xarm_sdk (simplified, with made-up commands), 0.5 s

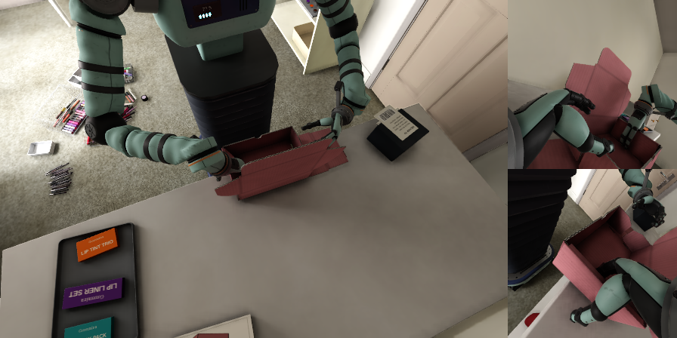R 385 -110 824, -1 -25 -97, 4 97 -25, 61, tips 13 2 104, 18 76 105, 3 76 105. L 383 138 903, -14 -97 -21, -94 19 -28, 61, tips 13 -3 104, 18 -76 106, 4 -76 105. Base. Camera 656 -141 1473, -38 15 -91, 36 93 0
right.set_servo_cartesian([385.4, -109.8, 823.7, -165.6, 0.1, 177.7])
right.set_gripper_position(639)
right.move_thumb(12.9, 2.4, 104.3)
right.move_index(17.7, 75.6, 105.3)
right.move_middle(3.5, 75.6, 105.2)
left.set_servo_cartesian([382.6, 138.4, 902.6, -127.2, -69.6, -152.7])
left.set_gripper_position(642)
left.move_thumb(12.9, -2.8, 104.3)
left.move_index(18.0, -76.4, 105.8)
left.move_middle(3.8, -76.2, 105.4)
base.move(0.0, 0.0, 0.0)

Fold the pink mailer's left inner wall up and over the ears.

right.set_servo_cartesian([385.2, -114.0, 814.5, -164.0, 0.0, 177.8])
right.set_gripper_position(638)
right.move_thumb(12.8, 2.3, 104.3)
right.move_index(17.8, 74.9, 106.0)
right.move_middle(3.5, 76.6, 106.4)
left.set_servo_cartesian([365.9, 198.0, 901.7, -133.0, -50.2, -156.0])
left.set_gripper_position(645)
left.move_thumb(12.7, -2.6, 104.3)
left.move_index(17.9, -75.8, 105.6)
left.move_middle(3.7, -76.4, 105.4)
base.move(0.1, 0.0, 0.0)
